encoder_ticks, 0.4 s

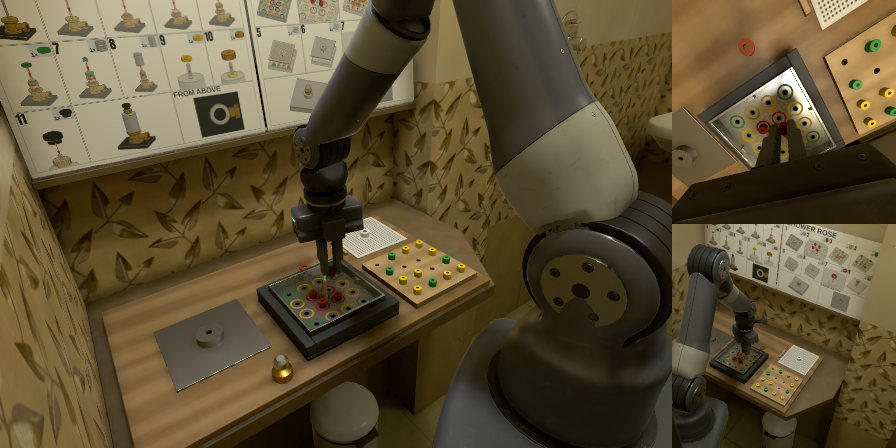R joints 18 38 101 -1 42 24, 436 -121 85, -1 0 -100, -66 -75 1, 12. Torso joints 520. Base. Camera 109 390 492, 46 -75 -47, -87 -50 -5
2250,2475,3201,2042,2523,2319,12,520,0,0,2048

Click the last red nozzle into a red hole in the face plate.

2238,2485,3195,2046,2517,2327,0,520,0,0,2048
